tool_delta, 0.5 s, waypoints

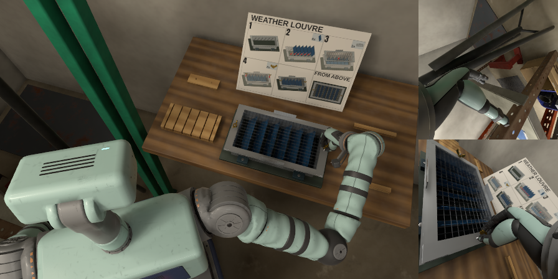R 340 1001 471, 0 100 0, -37 0 93, 6, tips 13 29 105, 18 47 105, 4 49 106. L -515 1230 378, -58 49 -65, 51 -40 -76, 81, tips 13 10 103, 18 -89 104, 3 -90 105. Base. Camera 1968, -4 89 45, 100 5 0

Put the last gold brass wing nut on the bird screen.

R499499508500500500494t500507498i500497499m500496498 Lt500500500i500500500m500500500 B500500500
